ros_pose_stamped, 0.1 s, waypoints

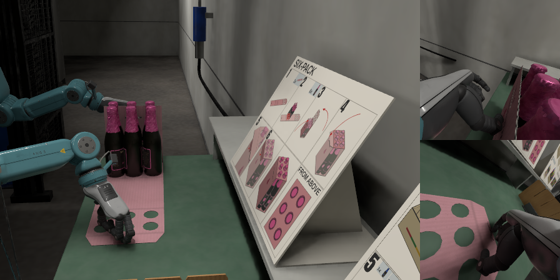R 529 -296 4, -5 6 -100, 63 -77 -8, 29, tips 16 16 107, 16 77 107, 6 43 74. L 554 203 128, 55 -57 -61, -72 -70 0, 40, tips 15 -10 118, 15 -87 121, 6 -43 74. Base. Camera 637 -1151 540, 12 94 -33, 99 -13 2
right_pose: {position: {x: 0.5290, y: -0.2958, z: 0.0038}, orientation: {x: -0.940, y: -0.337, z: 0.013, w: 0.038}}
right_gripper: {position: 0.0294}
right_thumb: {thumb_x: 0.0159, thumb_y: 0.0161, thumb_z: 0.1068}
right_index: {index_x: 0.0160, index_y: 0.0774, index_z: 0.1073}
right_middle: {middle_x: 0.0061, middle_y: 0.0435, middle_z: 0.0744}
left_pose: {position: {x: 0.5544, y: 0.2028, z: 0.1283}, orientation: {x: 0.827, y: -0.349, z: 0.405, w: 0.173}}
left_gripper: {position: 0.0404}
left_thumb: {thumb_x: 0.0147, thumb_y: -0.0097, thumb_z: 0.1181}
left_index: {index_x: 0.0154, index_y: -0.0871, index_z: 0.1212}
left_middle: {middle_x: 0.0065, middle_y: -0.0431, middle_z: 0.0742}
base: {forward: 0.0000, left: 0.0000, turn_left: 0.000}

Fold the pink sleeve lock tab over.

right_pose: {position: {x: 0.5141, y: -0.3077, z: 0.0138}, orientation: {x: -0.940, y: -0.338, z: 0.014, w: 0.036}}
right_gripper: {position: 0.0293}
right_thumb: {thumb_x: 0.0158, thumb_y: 0.0158, thumb_z: 0.1067}
right_index: {index_x: 0.0158, index_y: 0.0775, index_z: 0.1078}
right_middle: {middle_x: 0.0061, middle_y: 0.0436, middle_z: 0.0740}
left_pose: {position: {x: 0.5534, y: 0.2026, z: 0.1289}, orientation: {x: 0.828, y: -0.348, z: 0.405, w: 0.172}}
left_gripper: {position: 0.0399}
left_thumb: {thumb_x: 0.0145, thumb_y: -0.0108, thumb_z: 0.1181}
left_index: {index_x: 0.0156, index_y: -0.0869, index_z: 0.1206}
left_middle: {middle_x: 0.0067, middle_y: -0.0431, middle_z: 0.0747}
base: {forward: 0.0002, left: -0.0008, turn_left: -0.001}
